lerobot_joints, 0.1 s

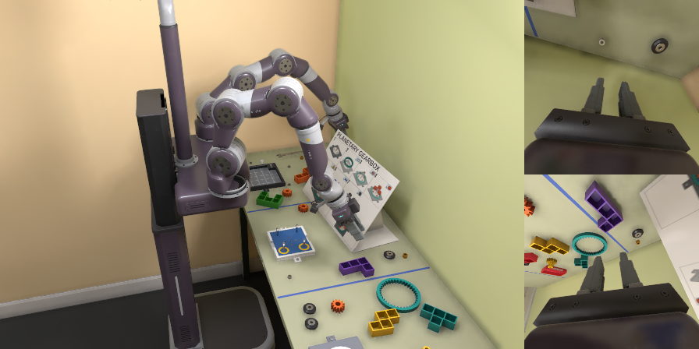R joints 25 8 53 101 1 -16 -1, 438 -366 161, 50 -24 -83, 43 90 0, 31. L joints 6 53 8 76 -1 22 0, 636 253 156, 37 4 -93, -11 99 0, 29. Torso joints 770. Base. Camera -81 -1345 1040, 18 83 -52, 97 -23 -2
{"right_j1.pos": 25.1, "right_j2.pos": 8.1, "right_j3.pos": 53.3, "right_j4.pos": 101.3, "right_j5.pos": 0.9, "right_j6.pos": -16.5, "right_j7.pos": -0.7, "right_grip.pos": 32, "left_j1.pos": 6.2, "left_j2.pos": 53.0, "left_j3.pos": 7.6, "left_j4.pos": 75.7, "left_j5.pos": -0.5, "left_j6.pos": 21.7, "left_j7.pos": 0.4, "left_grip.pos": 31, "t1.pos": 770.3, "forward.pos": 0.0, "left.pos": 0.0, "turn_left.pos": 0.0}

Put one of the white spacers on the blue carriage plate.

{"right_j1.pos": 25.1, "right_j2.pos": 8.1, "right_j3.pos": 53.3, "right_j4.pos": 101.3, "right_j5.pos": 0.9, "right_j6.pos": -16.5, "right_j7.pos": -0.8, "right_grip.pos": 32, "left_j1.pos": 4.3, "left_j2.pos": 55.0, "left_j3.pos": 7.5, "left_j4.pos": 73.8, "left_j5.pos": -0.3, "left_j6.pos": 21.6, "left_j7.pos": -0.1, "left_grip.pos": 31, "t1.pos": 770.3, "forward.pos": 0.0, "left.pos": 0.0, "turn_left.pos": 0.0}
